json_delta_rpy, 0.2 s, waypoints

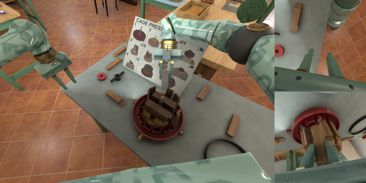R 484 -188 167, -60 12 -79, -39 -91 16, 29. L 498 237 172, -19 -19 -96, -69 72 -1, 35. Base. Camera 123 -9 592, 57 -8 -82, -13 -99 0

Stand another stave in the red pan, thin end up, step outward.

{"right": {"position": {"x": -4.5, "y": 14.4, "z": -31.6}, "rotation": {"roll": 7.9, "pitch": -1.5, "yaw": 6.4}, "grip": 0.17}, "left": {"position": {"x": -0.5, "y": -0.3, "z": 0.4}}}
